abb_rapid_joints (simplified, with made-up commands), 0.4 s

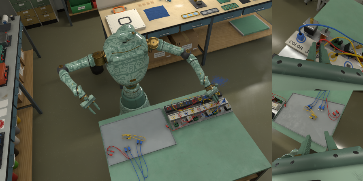R joints 96 92 -92 116 -92 54 -31, 459 -381 241, 57 42 -71, 58 -82 -1, 40. L joints 54 62 -65 60 53 -24 47, 610 607 66, 76 26 -59, 33 -94 1, 10. Torso joints 391. Base. Camera 1530 -258 1640, -63 12 -77, 30 95 -9
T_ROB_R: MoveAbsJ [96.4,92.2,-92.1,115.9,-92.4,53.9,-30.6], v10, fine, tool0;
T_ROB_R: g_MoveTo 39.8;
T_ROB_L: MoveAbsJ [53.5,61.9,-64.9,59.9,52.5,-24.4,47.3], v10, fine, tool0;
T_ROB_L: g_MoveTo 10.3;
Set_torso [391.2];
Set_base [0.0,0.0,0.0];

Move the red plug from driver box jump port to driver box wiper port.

T_ROB_R: MoveAbsJ [96.4,91.8,-92.0,115.8,-92.8,54.1,-30.2], v10, fine, tool0;
T_ROB_L: MoveAbsJ [54.7,60.7,-67.2,57.2,57.4,-24.0,42.4], v30, fine, tool0;
T_ROB_L: g_MoveTo 0.3;
Set_base [0.0,-0.1,0.0];
